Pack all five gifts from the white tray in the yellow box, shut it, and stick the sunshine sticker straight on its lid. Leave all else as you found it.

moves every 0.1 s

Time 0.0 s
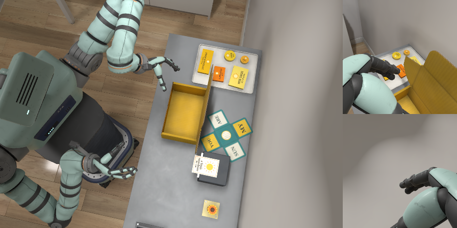C574 R465731285586486549542465416081t513490603i518589604m503590605e393797236 L499737352557566451457472414081t513510603i518411604m503411605e466711425

R498498500 L498498500
B498504502
B494513506
L499499503 B488526512
R500498507 B482537517
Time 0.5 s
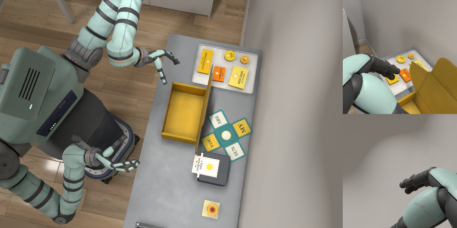C574 R467731293585485551544465417081t513490603i518589604m503590605e397797243 L499737362558566453460473413081t513510603i518411604m503411605e465711433

B478546521
B476552523
B474554524
B475551524
B477546522
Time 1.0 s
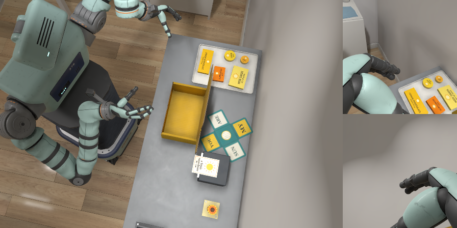C574 R476731336580486558551465422081t513490603i518589604m503590605e409797276 L501737407562566457468472410081t513510603i518411604m503411605e461711471

B481539519
B487529513
B493516507
hold
hold
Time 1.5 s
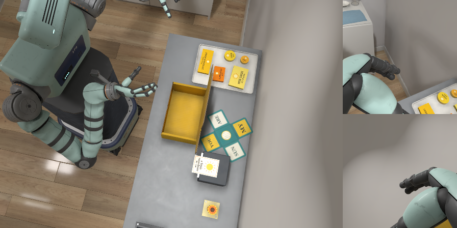C574 R478731350578486561553465423081t513490603i518589604m503590605e413797291 L501737422563566459471472409081t513510603i518411604m503411605e458709488

hold
hold
hold
hold
hold
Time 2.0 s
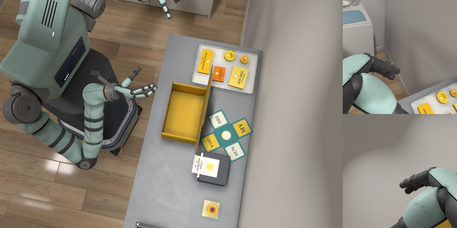C574 R478731350578486561554465423081t513490603i518589604m503590605e414797291 L501737422563566459471472409081t513510603i518411604m503411605e458711488

hold
R500505489e489507496
R502512480e477512491
R501514469
R500514459e460505473
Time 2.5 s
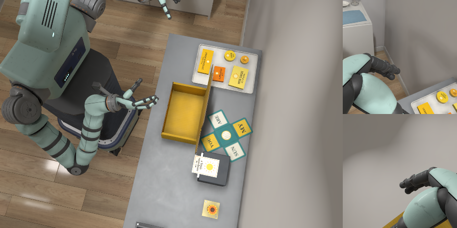C574 R479736339578486561554465423081t513490603i518589604m503590605e405801286 L501737421563566459471472409081t513510603i518411604m503411605e458711488

R496513453499498501500e454500470
R492512450499497503500e451490464
R490513451498496505500e448480461
R489517454497495505500e446474465
R488520456497495506500e445471471
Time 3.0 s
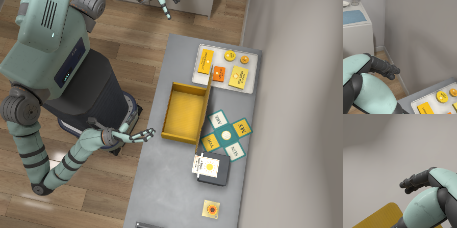C574 R475746313574494567562466429081t513490603i518589604m503590605e377793267 L501737421563566459471472409081t513510603i518411604m503411605e458711488

R488521457497494506500e449468478
R487520457497494506500
R486519457497494506500
R486516457497494506500
R485513457498494506500
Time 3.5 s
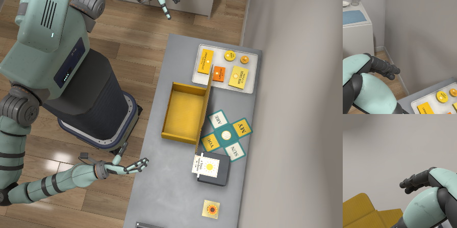C574 R468757289566507575573470439081t513490603i518589604m503590605e352774258 L501737421563566459471472409081t513510603i518411604m503411605e458711488

R486509463498495505500
R488505471498497503500
R491503480499498502500
R493502486
R495502490500499501500
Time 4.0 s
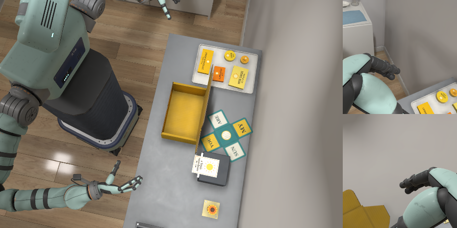C574 R462761276561512578578473443081t513490603i518589604m503590605e345762256 L501737421563566459471472409081t513510603i518411604m503411605e458711488

R496501493
R498499497
hold
R499499501
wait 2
Li499500500m500506500
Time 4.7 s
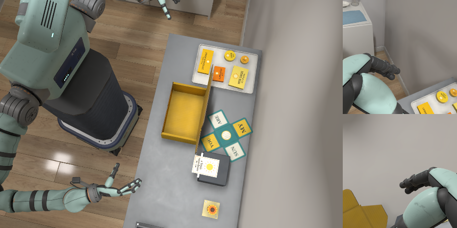C574 R462761274561512578578473443081t513490603i518589604m503590605e345761256 L501737421563566459471472409081t513510603i518411604m503411605e458711488

Li498500500m500528495
Li496500500m501547477
R499498501499500500500 Li496500500m502543464
Lm503524467
Lm502508481
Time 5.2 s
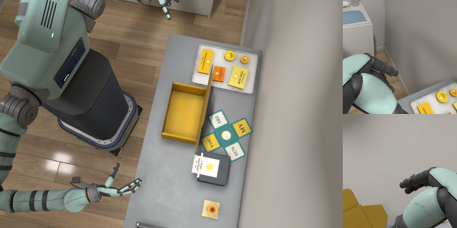C574 R462761274561512578578473444081t513490603i518589604m503590605e345761256 L501737421563566459471472409061t513510603i513412604m505462570e458711488

hold
Lm500501495
Lm500500496
L499500501499500501500
L498502500498500502500
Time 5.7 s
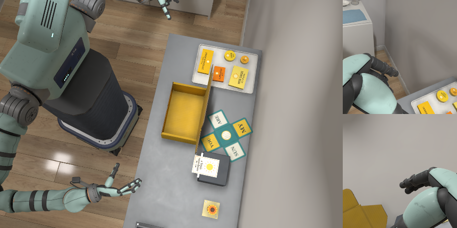C574 R462761274561512578578473444081t513490603i518589604m503590605e345761256 L501738421562566459471471409060t513511603i513412604m505464563e458711488

L497506498497500505500
L497510496495500508500
L495513494493499511500
L493516492491498513500
L490519490488497516500e500499499
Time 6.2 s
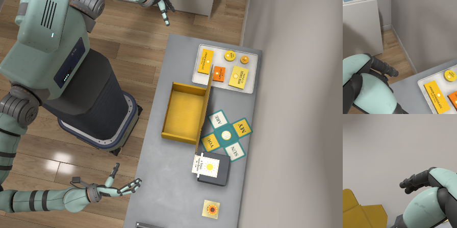C574 R462761274561512578578473444081t513490603i518589604m503590605e345761256 L498746417550571451480455413060t513511603i513412604m505464563e459711488

L487520487485495520500
L484519484482493523500
L481518481480490525500
L479515477477486528500
L478509474475482531500e500501500
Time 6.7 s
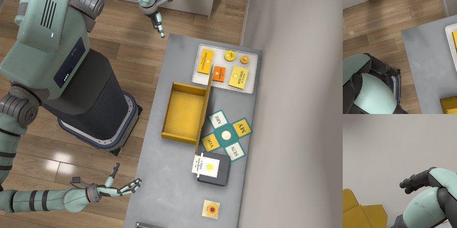C574 R462761274561512578578473444081t513490603i518589604m503590605e345761256 L488756405529567432525426437060t513511603i513412604m505464563e460712488

L480502471474477535500
L484494469473472538500
L490487469474467540500
L500480470474463543500e501502501
L512475472475460545500
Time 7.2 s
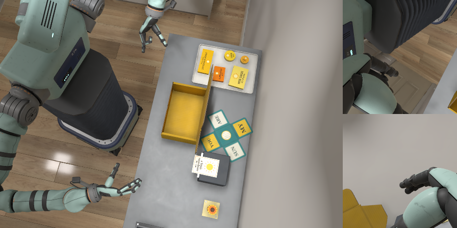C574 R462761274561512578578473444081t513490603i518589604m503590605e344761256 L484749387532552420591459509060t513511603i513412604m505464563e460713488

L525473477477457547500
L537476484479455550500
L548480493480454551500
L556487503482454552500e501503501
L559496512483455552500e501502500
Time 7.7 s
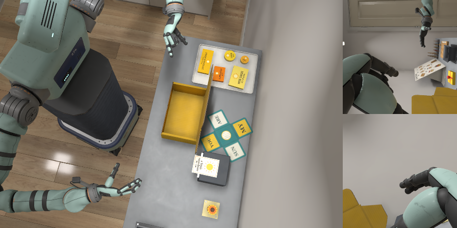C574 R462761274561512578578473444081t513490603i518589604m503590605e344761256 L509740383542563434542551575060t513511603i513412604m505464563e461715488

L559505520484455551500e501503501
L557515528485456549500e501504502
L551522534486459546500e501504502
L542527537487461544500
L533530538488463541500
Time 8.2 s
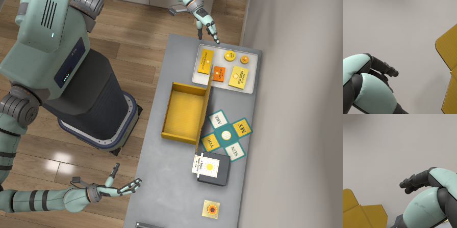C574 R462761274561513578578473444081t513490603i518589604m503590605e344761256 L536752399524578442432557547060t513511603i513412604m505464563e462715488

L525531538490466537500e501505502
L517530536491470533500e501505502
L510528532492474529500e500502501
L505524527494477524500e500500500
L502520522496481520500e501499499
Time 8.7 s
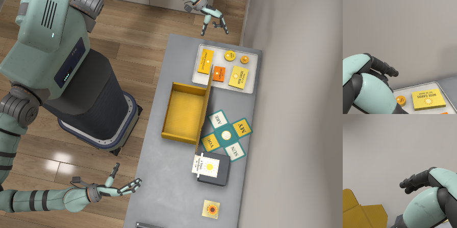C574 R462761274561513578578473444081t513490603i518589604m503590605e344761256 L543769415510578438401511497060t513511603i513412604m505464563e462718490

L500515517497486515500
L499510512498490510500
L498505507499494506500
hold
L499498501
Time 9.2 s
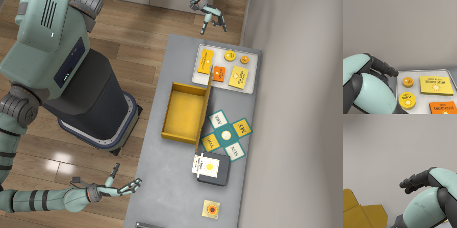C574 R462761274561512578578473444081t513490603i518589604m503590605e345761256 L543773420508577437401496483060t513511603i513412604m505464563e462718490

hold
L498498501500500500500
L498498501
L501497504
L508494512500498498500
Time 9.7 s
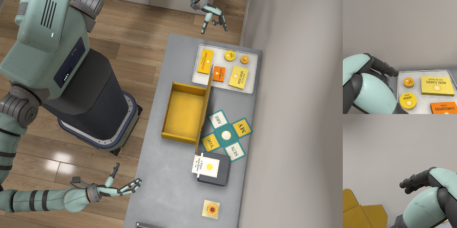C574 R462761274561512578578473444081t513490603i518589604m503590605e344761256 L544773421508577437402496483060t513511603i513412604m505464563e462718490

L517491524500496496500
L524490536499494495500
L529493545499492494500e498527514
L532501550499492495500e502538513
L532512546499494498500e508542507
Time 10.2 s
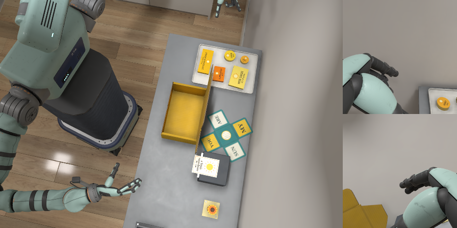C574 R462761274561512578578473444081t513490603i518589604m503590605e344761256 L560771443522575437404504471060t513511603i513412604m505464563e461731496

L530525537499497500500e515548500
L529538519499501502500e521552490
L527546495500505504500e530551478
L524548470502511504500e535544466
L520545449503516504500e538535456
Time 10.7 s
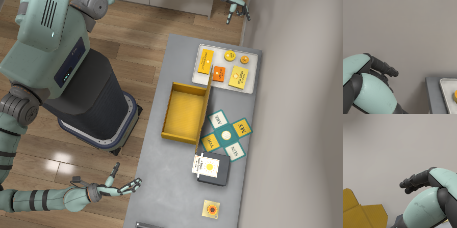C574 R462761274561513578578473444081t513490603i518589604m503590605e345761256 L575794442510576435402497482060t513511603i513412604m505464563e474757488

L516534432504519502500e539526448
R498499499 L510523424505521500500e535516444
L505511424506522498500e531506444
L501502432506520497500e525499448
L498497444505517497500e518496456
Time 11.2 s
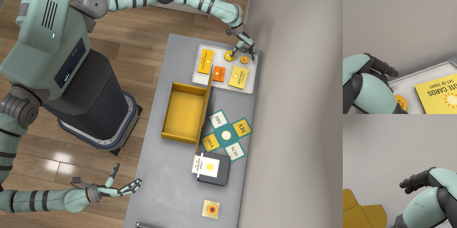C574 R462761274561512578578473444081t513490603i518589604m503590605e344761256 L579804403486582444402498521060t513511603i513412604m505464563e492764460

L497494458504513496500e512495466
L497495475503507497500
L498496490501503499500
hold
hold
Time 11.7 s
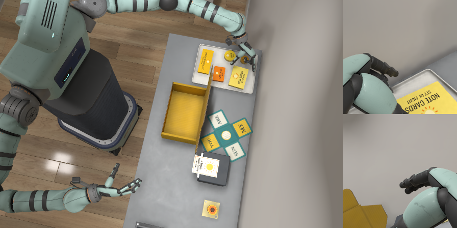C574 R462761274561512578578473444081t513490603i518589604m503590605e344761257 L578803394483584448405500531060t513511603i513412604m505464563e495762450

hold
hold
L498498501
L497497502
hold
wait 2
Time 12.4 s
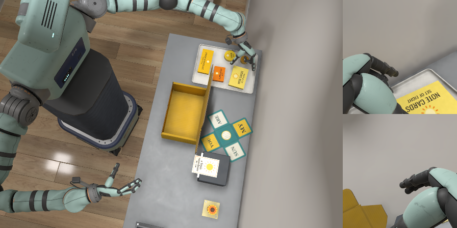C574 R462761274561512578578473444081t513490603i518589604m503590605e344761256 L578803394483584448405500530060t513511603i513412604m505464563e495762451

L497507495t500499500i500502500
L495517490t500494502i500506502m500500499
L495521489t500498500i500501500m499500500
L495520490t500499500i500497499
L496516492t500501500
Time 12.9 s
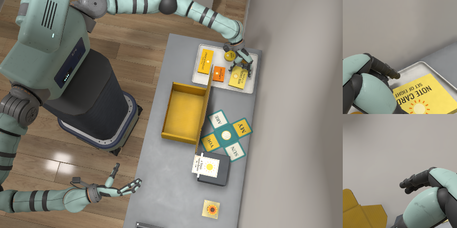C574 R462761274561512578578473444081t513490603i518589604m503590605e344761256 L576811390483584448405500530055t513507604i513417606m505464562e494767448

L497511495
L497507497m501500500
L497505498
hold
hold
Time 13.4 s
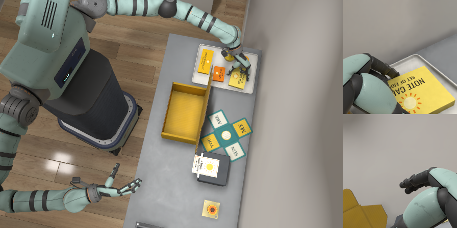C574 R462761274561512578578473444081t513490603i518589604m503590605e344761256 L576816388483584448405500530056t513508604i513415605m505463562e494769446

hold
Lt500494500i500504500
Li500504500
Lt500494500i500503500
Li500497499
Lt500495501i500498499
Lt500491501i500502500m500500497
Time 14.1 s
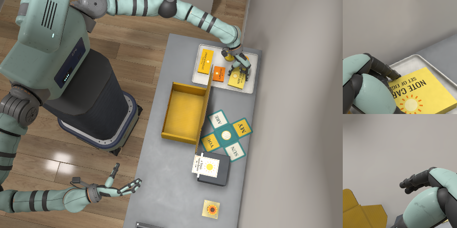C574 R462761274561512578578473444081t513490603i518589604m503590605e344761256 L576816388483584448405500530048t513502604i513421607m506463562e494769446

L499493500i499503501
L499483500i500504501
L498475500t501492501m500500497
L498472501i500506501
L498477501m500500497
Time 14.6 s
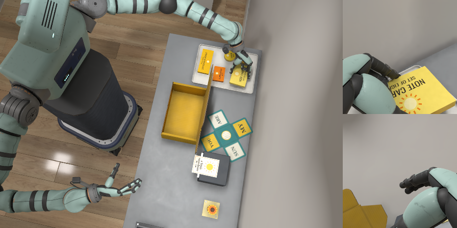C574 R462761274561512578578473444081t513490603i518589604m503590605e344761257 L576807387483584448405500530046t513500605i513420607m506463558e495765449

hold
L499496500t500494501m500500497
hold
hold
Lm500499498
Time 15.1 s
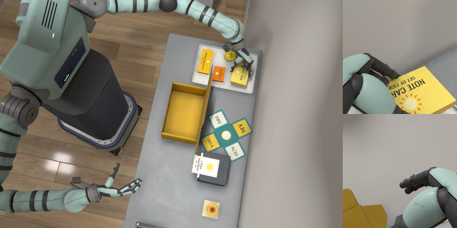C574 R462761274561512578578473444081t513490603i518589604m503590605e344761256 L576805387483584448405500530046t513500605i513421607m506463554e495764450

L496499501
L486504499
L474507499500501499500e493499525
L461503503
L451498507500502500500
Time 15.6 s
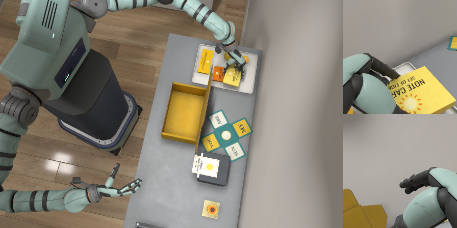C574 R462761274561512578578473444081t513490603i518589604m503590605e344761256 L566807387484584448405501531046t513500605i513421607m506462553e491762461

L447492508
L447486508500503501500
L448481505
L449478501500503501500
L451476495500504501500
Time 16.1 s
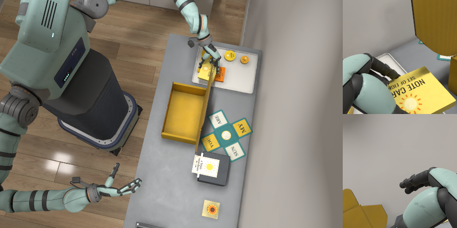C574 R462761274561512578578473444081t513490603i518589604m503590605e344761256 L538800390482584449406501534046t513500605i513421607m506462553e482750480

L454474488500504501500
L459475478500503501500
L464477468500503501500
L472484459500503500500
L479492453499503500500
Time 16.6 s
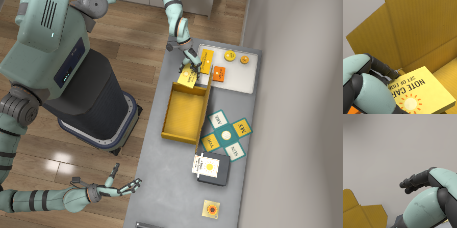C574 R462761274561512578578473444081t513490603i518589604m503590605e344761256 L517789376479584451408500540046t513500605i513421607m506462553e484748478

L486501450499503500500
L491508450500503500500
L495516452500502500500
L498523455499502500500
L500530461
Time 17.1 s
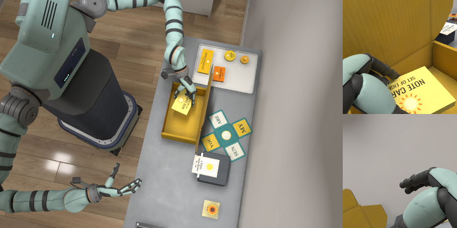C574 R462761274561512578578473444081t513490603i518589604m503590605e344761256 L513796349476584452410499544046t513500605i513421607m506462553e494762455

L501533468499501499500
L500531477500501499500
L500526486
L501520494e498511490
L501514498
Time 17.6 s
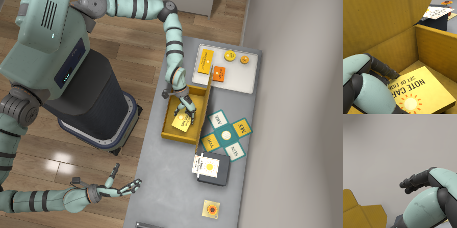C574 R462761274561512578578473444081t513490603i518589604m503590605e344761256 L513812337475584452411500546046t513500605i513421607m506462553e494773443

L500509499
L500507500
L500506501
L500505501
L499503501
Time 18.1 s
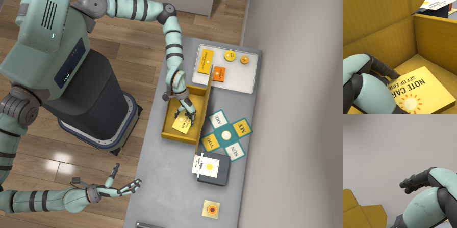C574 R462761274561512578578473444081t513490603i518589604m503590605e344761256 L513817336476584452411500545046t513500605i513421607m506462553e493775442

Lt499494500i501506501
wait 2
Lt498495501i500504501
Lt499498500i500501500
Lt500501500i500499500
Li500499500
Lt500502500i500498499
hold
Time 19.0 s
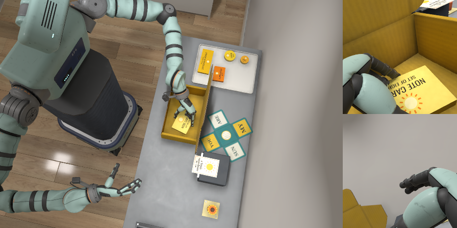C574 R462761274561512578578473444081t513490603i518589604m503590605e344761256 L513817336476584452411500545049t514502605i513419606m506462553e493776442

Lt499502500
Li500497499
hold
hold
Li499495499
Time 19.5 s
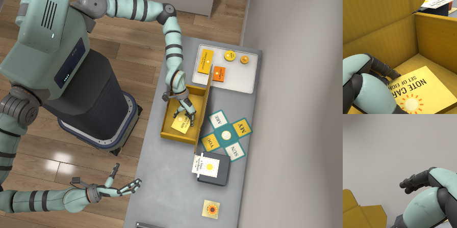C574 R462761274561512578578473444081t513490603i518589604m503590605e344761256 L513817336476584452411500545051t514504605i514420607m506462553e493776442

Lt499499501
L500497502
L500488506
L500476512i501500500
L499466521t500503499i501500500m500501503
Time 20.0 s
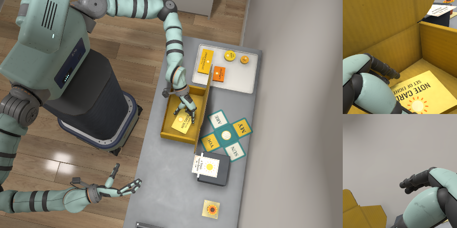C574 R462761274561512578578473444081t513490603i518589604m503590605e344761256 L513810339476584452411500545051t513504605i513418606m506462553e493773444

L499461530i500499500m500501506
L501461536i499496499m500502506
L503463541500500500500m500500505
L505468545500497500500t500501500m500500504
L507473547500493501500
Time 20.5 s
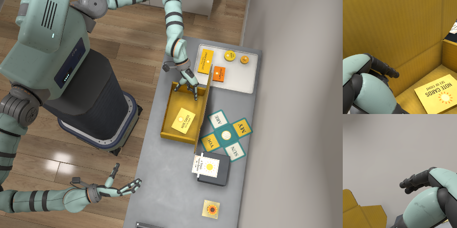C574 R462761274561512578578473444081t513490603i518589604m503590605e344761256 L515792360478584451409501542055t513507604i513415605m506464561e491758464

L509479549500490501500i500499500e482470540
L511485551500488500500
L513490552500489500500
L516496551500491500500
L519502549
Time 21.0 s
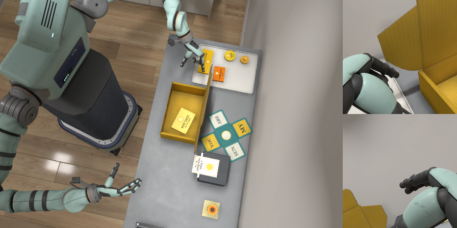C574 R462761274561512578578473444081t513490603i518589604m503590605e344761256 L523787388488584447403501524056t513507604i513415605m506464562e479742484

L522506548
L524511546
L525515543
L526519537
L525522531
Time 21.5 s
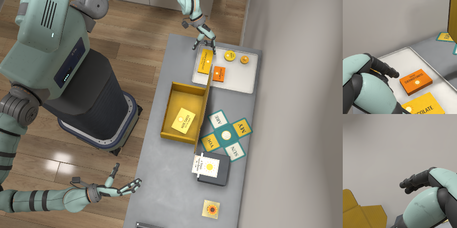C574 R462761274561512578578473444081t513490603i518589604m503590605e344761256 L537795411487584447403501524056t513507604i513415605m506464562e471737491

L518522519
L510520508
L504511502
L500502500
hold
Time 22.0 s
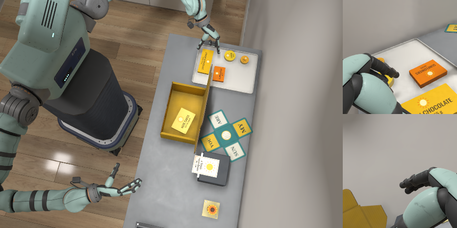C574 R462761274561513578578473444081t513490603i518589604m503590605e344761256 L541802414487584447403501524056t513507604i513415605m506464562e472742490

hold
hold
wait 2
L500498500
hold
L499499500
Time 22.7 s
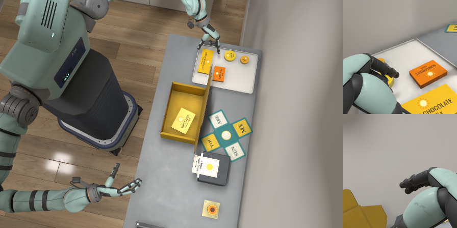C574 R462761274561512578578473444081t513490603i518589604m503590605e344761256 L541802414487584447403501524056t513507604i513415605m506464562e472742490

hold
hold
L497507494t500495500i500505500
L496515488i500505500
L496519485500499501500t499495500i500503500
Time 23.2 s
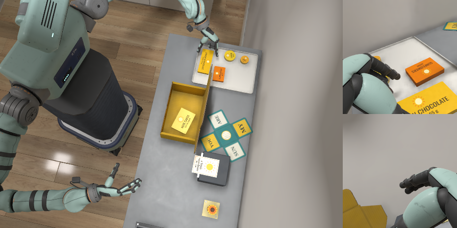C574 R462761274561513578578473444081t513490603i518589604m503590605e344761256 L540806411487584447403501524049t513503605i513421607m506464562e474745489

L496520486t499496500i500499499
L497516492i500497498
L498511498t500498500i500495498
L500507499t500497500i500496499
L502504499t500499500i500494498
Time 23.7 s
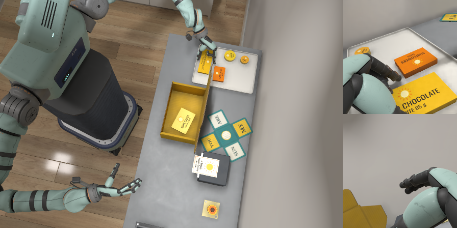C574 R462761274561513578578473444081t513490603i518589604m503590605e344761256 L540815407487584447403500523044t512499605i513422607m506464562e476751487

L503503500i500497499
L501503500t500501500i500498499
L499502500i500498499
Li500497498
Li500496498
Lt500499500i500493498
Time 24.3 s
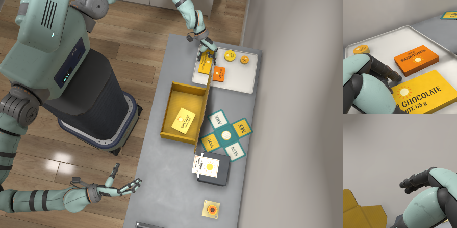C574 R462761274561512578578473444081t513490603i518589604m503590605e344761256 L541816407487584447403500523044t513499605i513422607m506464562e477752486

Lt500495500i500498499m500500499
Lt500492500i500502500m500500497
L500497500t500492500
L500488500t500493500i500501500m500500497
L499479501t500495500i500500499m500500497
L498474500t500496500i500499499
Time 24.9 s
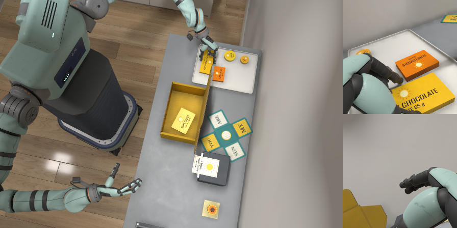C574 R462761274561513578578473444081t513490603i518589604m503590605e344761256 L541812407487584447403500523031t513490605i513428608m506464558e476750486

L499473500t500497500i500499499m500500497
L499482500t500500499i500487497m500500505
Lt500497500i500489497
Lt500496500i500491497
Li500495498
